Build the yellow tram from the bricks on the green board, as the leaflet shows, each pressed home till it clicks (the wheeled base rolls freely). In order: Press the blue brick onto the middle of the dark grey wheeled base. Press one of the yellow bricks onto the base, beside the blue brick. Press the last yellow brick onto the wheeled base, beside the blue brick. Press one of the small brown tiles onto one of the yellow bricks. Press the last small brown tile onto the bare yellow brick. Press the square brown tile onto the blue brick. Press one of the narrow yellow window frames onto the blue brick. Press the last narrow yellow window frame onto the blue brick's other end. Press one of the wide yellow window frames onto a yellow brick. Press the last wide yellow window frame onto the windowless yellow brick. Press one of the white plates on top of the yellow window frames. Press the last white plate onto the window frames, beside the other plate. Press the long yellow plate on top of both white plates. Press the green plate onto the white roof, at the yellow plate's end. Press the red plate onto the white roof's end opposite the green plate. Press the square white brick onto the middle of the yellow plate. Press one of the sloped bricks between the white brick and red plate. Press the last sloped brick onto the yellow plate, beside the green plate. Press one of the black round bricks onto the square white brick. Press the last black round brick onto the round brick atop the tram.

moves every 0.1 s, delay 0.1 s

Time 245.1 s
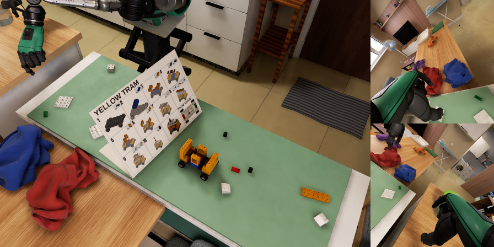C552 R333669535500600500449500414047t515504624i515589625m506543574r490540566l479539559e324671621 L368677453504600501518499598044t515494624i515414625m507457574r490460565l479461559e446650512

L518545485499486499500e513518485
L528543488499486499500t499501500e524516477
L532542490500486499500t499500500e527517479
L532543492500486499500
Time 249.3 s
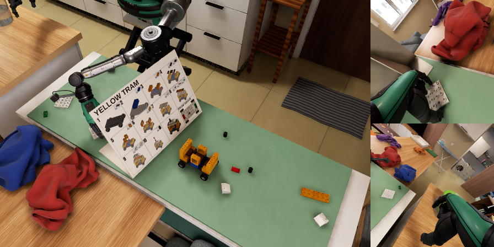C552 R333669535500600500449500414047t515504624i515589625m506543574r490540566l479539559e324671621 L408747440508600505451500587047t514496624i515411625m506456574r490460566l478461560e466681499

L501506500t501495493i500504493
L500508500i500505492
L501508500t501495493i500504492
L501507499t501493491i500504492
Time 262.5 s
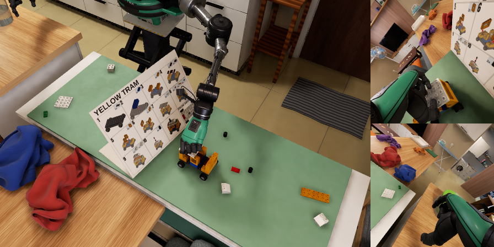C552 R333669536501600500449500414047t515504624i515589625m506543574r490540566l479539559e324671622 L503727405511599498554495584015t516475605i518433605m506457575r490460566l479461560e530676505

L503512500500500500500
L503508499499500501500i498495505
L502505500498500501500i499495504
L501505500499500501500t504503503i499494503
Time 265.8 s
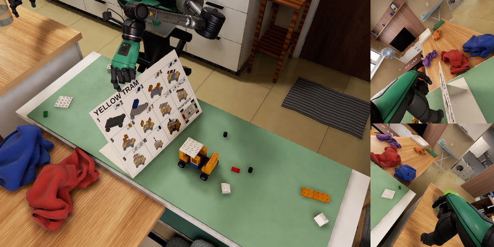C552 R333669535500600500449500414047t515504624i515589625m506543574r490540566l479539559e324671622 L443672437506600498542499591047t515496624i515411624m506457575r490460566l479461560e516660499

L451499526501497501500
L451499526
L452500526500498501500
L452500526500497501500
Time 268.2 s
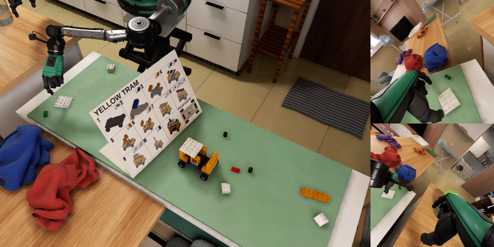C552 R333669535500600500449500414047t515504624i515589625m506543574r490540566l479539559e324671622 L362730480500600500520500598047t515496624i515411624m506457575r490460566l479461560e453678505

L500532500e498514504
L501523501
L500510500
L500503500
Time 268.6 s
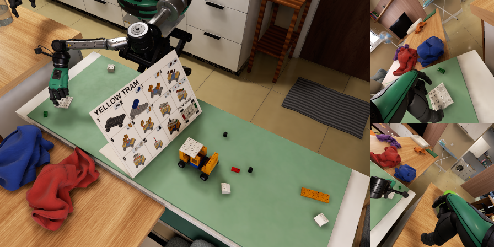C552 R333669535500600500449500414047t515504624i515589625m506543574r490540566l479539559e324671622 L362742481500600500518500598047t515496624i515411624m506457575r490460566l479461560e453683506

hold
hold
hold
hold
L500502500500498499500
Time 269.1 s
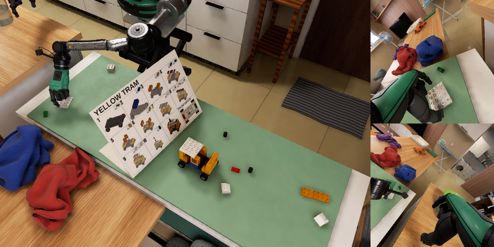C552 R333669535500600500449500414047t515504624i515589625m506543574r490540566l479539559e324671622 L362742481500600500518500598047t515496624i515411624m506457575r490460566l479461560e453683506

L499504501500496499500
L499505501
L500505500
L501505500
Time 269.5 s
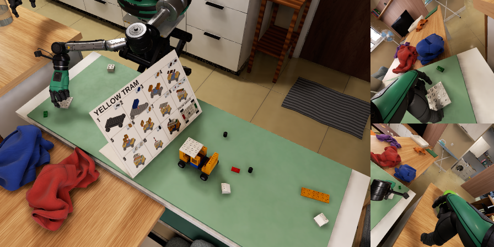C552 R333669535500600500449500414047t515504624i515589625m506543574r490540566l479539559e324671622 L362744481500600500515500599047t515496624i515411624m506457575r490460566l479461560e451684508

L501504500
L500503500
L500503500
L500502500
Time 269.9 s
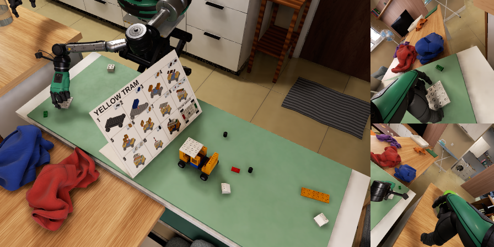C552 R333669535500600500449500414047t515504624i515589625m506543574r490540566l479539559e324671622 L362746481500600500515500599047t515496624i515411624m506457575r490460566l479461560e451685508

L500502500
hold
L500502500
L500502500
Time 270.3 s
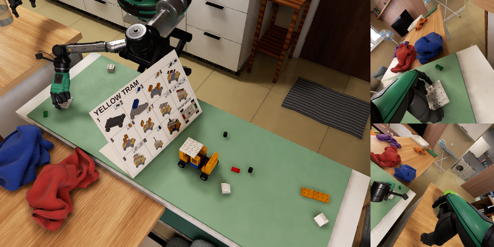C552 R333669535500600500449500414047t515504624i515589625m506543574r490540566l479539559e324671622 L362747481500600500515500599047t515496624i515411624m506457575r490460566l479461560e451685508

L500502501
L500500500t498500500
hold
Lt499500500
hold
Li499500501
hold
L501501501
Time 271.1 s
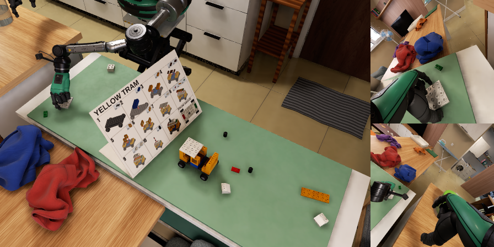C552 R333669535500600500449500414047t515504624i515589625m506543574r490540566l479539559e324671622 L362747481500600500515500599047t514496624i515411624m506457575r490460566l479461560e451685508

L501503500t501500500
L501505500t501498497i500505493
L501507500t501495493
L501509500i501504492
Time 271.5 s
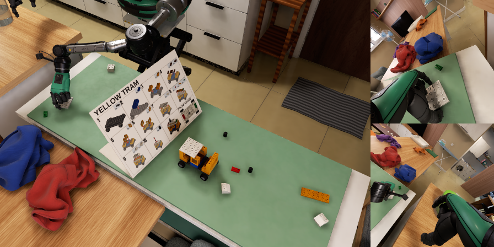C552 R333669536500600500449500414047t515504624i515589625m506543574r490540566l479539559e324671622 L362748481500600500515500599044t514495621i515416619m506457575r490460566l479461560e451686508

L500509498t501494493i501503493
L500507498t501493491i501504493
Lt501492491i500504492
Lt500497500i500502501m500500499
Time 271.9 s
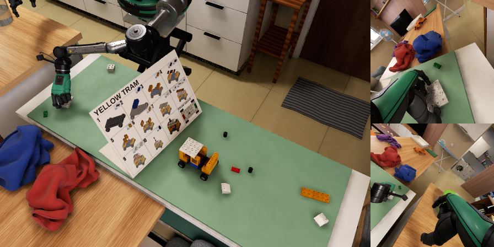C552 R333669535500600500449500414047t515504624i515589625m506543574r490540566l479539559e324671622 L362750481500600501515499599036t516489611i516418611m506457575r490460566l479461560e450687509

Lt499496503i500505503m500500498r500500498l500500498
L501501499m500500497r500500497
L501501499m500500497l501500497
L501499499t500496501m500500497r500499498
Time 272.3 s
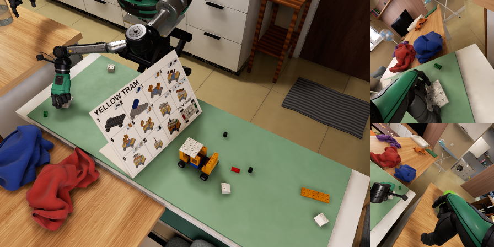C552 R333669535500600500449500414047t515504624i515589625m506543574r490540566l479539559e324671622 L362749481500600500515500599035t515488613i515420614m506457572r491460563l479461558e450686509

L501496500t500495499i501504498m500500497r499499498l500499498
L501492500t500494499i501505498l500499498
L500488500t500493498i501506498m500500498r500499498
L500489500m500499498r500499498l500500498
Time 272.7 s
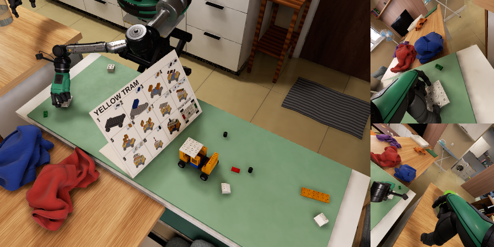C552 R333669535500600500449500414047t515504624i515589625m506543574r490540566l479539559e324671622 L362746481500600500515500599035t515488613i516420613m506457569r490459561l479460556e451685508

L500494500t500492498i500508498m500499498r500499498
Lt500491498m500499498r500499498l500499498
Lt500490499i501509498m500500498r500500498
Lt501489499i502510498m500500498r500500498l500499498
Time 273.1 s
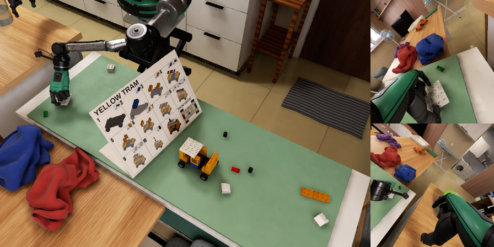C552 R333669535500600500449500414047t515504624i515589625m506543574r490540566l479539559e324671622 L362744481500600500515500599036t515488613i515420613m506455566r490458559l478459553e451684508

L501495501t501488498i502511497m500500498r500499498
L502485500500501500500
L505473498500502500500t500488498m500499498r500499498l500499499
L511462496500505500500e516480486
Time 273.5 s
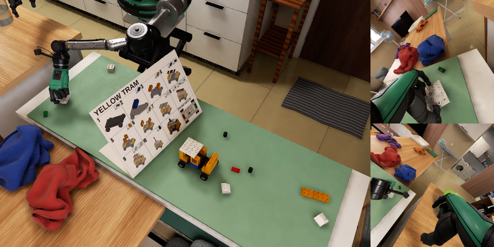C552 R333669535500600500449500414047t515504624i515589625m506543574r490540566l479539559e324671622 L363738480500600500516500599036t516488613i516420613m506455564r490457557l478459552e453682506

L515454496500507500500
L518450495500508500500
L519448494500508500500
L520448493500508500500
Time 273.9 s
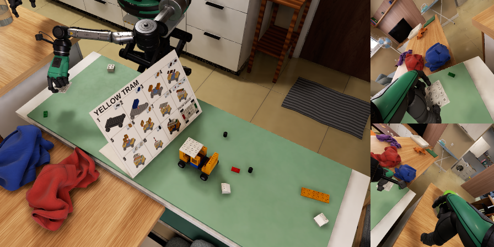C552 R333669535500600500449500414047t515504624i515589625m506543574r490540566l479539559e324671622 L370718478500600500527500596036t516488613i516420613m506455563r490457556l478458551e463673499

L522450493500508500500e526478490
L525452492500508500500e526478492
L528453491500508500500e528481493
L531455490500508500500e530485494
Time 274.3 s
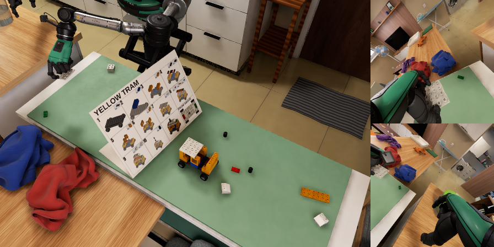C552 R333669535500600500449500414047t515504624i515589625m506543574r490540566l479539559e324671622 L380696474500600499539501592036t516488613i516420613m506455563r490457556l478458551e475664496

L534459489501508499500e531486496
L535459488501508500500
L535461488500507500500
L532467490500507500500
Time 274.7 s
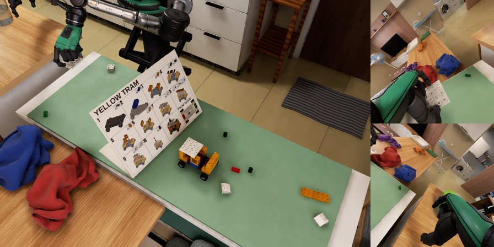C552 R333669535500600500449500414047t515504624i515589625m506543574r490540566l479539559e324671622 L395679469500600500549501587036t516488613i516420613m506455563r490457556l478458551e489659495

L526472491500506500500
L519479493500504499500
L512487496500502499500
hold
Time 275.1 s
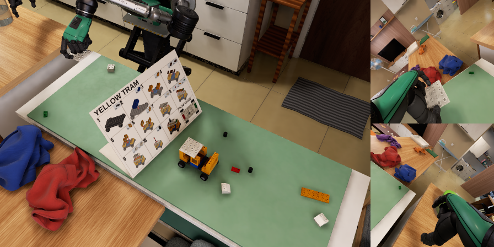C552 R333669535500600500449500414047t515504624i515589625m506543574r490540566l479539559e324671622 L404670466500600500555500584036t516488613i516420613m506455563r490457556l478458551e495657495

L501498500
hold
hold
B500502500
B500507500
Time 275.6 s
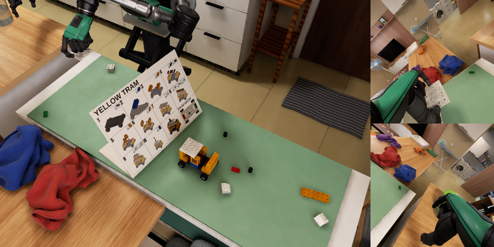C552 R333669535500600500449500414047t515504624i515589625m506543574r490540566l479539559e325671622 L404669466500600500555500584036t516488613i516420613m506455563r490457556l478458551e496657495

B500516500
B500526500
B500535500
B500542500
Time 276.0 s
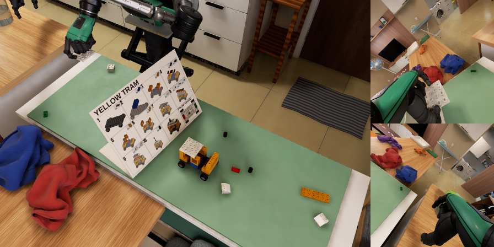C552 R339669531501600500449500414047t515504624i515589625m506543574r490540566l479539559e333671616 L410669462500600499555500584036t516488613i516420613m506455563r490457556l478458551e504657489

B500549500
B500554500
B499558500
B499561500
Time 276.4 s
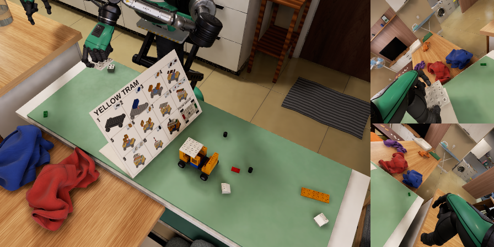C552 R358669519501600500449500414047t515504624i515589625m506543574r490540566l479539559e353671604 L429669450500600500555500584036t516488613i516420613m506455563r490457556l478458551e524657477

B500563500
B500563501
B500562501
B500560500
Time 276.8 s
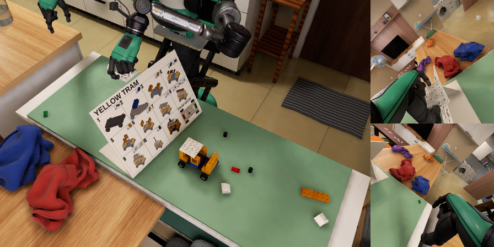C552 R382669504500600500449500414047t515504624i515589625m506543574r490540566l479539559e376671589 L453669436500600500554500584036t516488613i516420613m506455563r490457556l478458551e547657463

B500556500
B499550500
B500543500
B500536500
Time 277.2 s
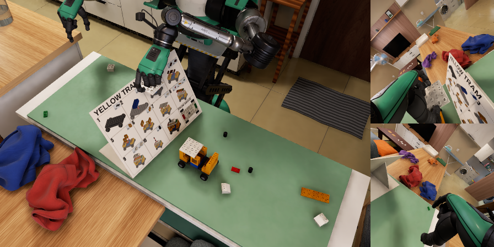C552 R402669492500600500449500414047t515504624i515589625m506543574r490540566l479539559e395671578 L473670423500600500555500584036t516488613i516420613m506455563r490457556l478458551e566657451

B500529500
B500520500
B500510500
hold
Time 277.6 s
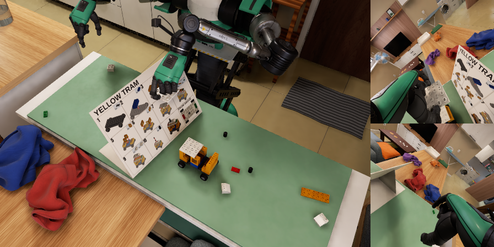C552 R412669486500600500449500414047t515504624i515589625m506543574r490540566l479539559e402671573 L483670417500600500555500584036t516488613i516420613m506455563r490457556l478458551e573657446

hold
hold
hold
hold
